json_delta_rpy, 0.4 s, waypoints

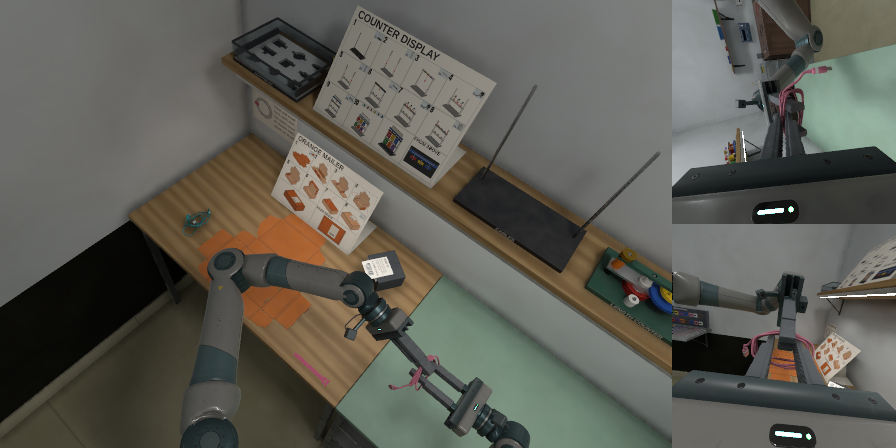R 529 11 1240, 0 100 0, 100 0 0, 34. L 530 -5 1256, 0 -93 -38, 0 38 -93, 6. Base. Camera 68 47 2308, 49 30 -82, 64 -76 11

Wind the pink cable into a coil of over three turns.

{"right": {"position": {"x": 3.2, "y": 0.6, "z": 0.1}}, "left": {"position": {"x": 0.0, "y": -0.5, "z": -0.1}, "rotation": {"roll": -0.1, "pitch": 0.1, "yaw": 0.0}, "grip": 0.00}, "base": {"forward": 0.0, "left": -0.1, "turn_left": 0.0}}
